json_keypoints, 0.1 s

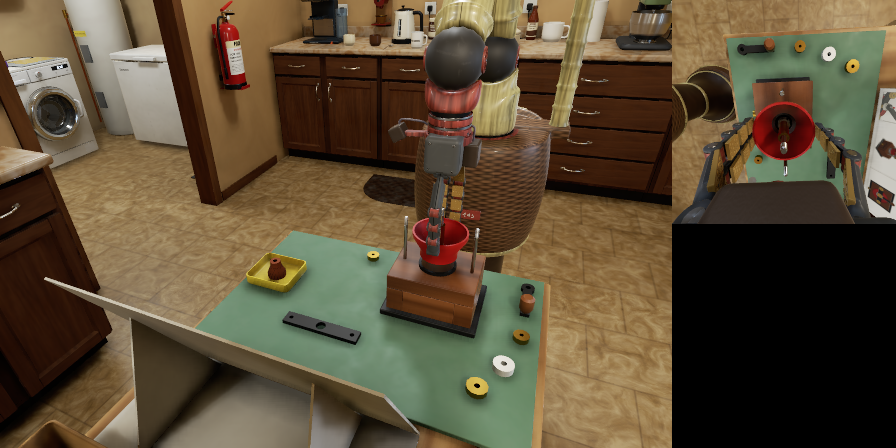R 629 -10 1007, 0 0 -100, 100 -5 0, 92. Camera 1267 78 1399, -79 -35 -51, -38 93 -5
{"arm": {"points": [629.5, -10.2, 1126.8, 573.2, -7.3, 1006.9, 685.1, -12.8, 1006.6]}}

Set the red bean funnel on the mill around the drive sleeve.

{"arm": {"points": [629.1, -10.9, 1123.3, 577.6, -8.2, 1003.4, 680.1, -13.3, 1003.2]}}
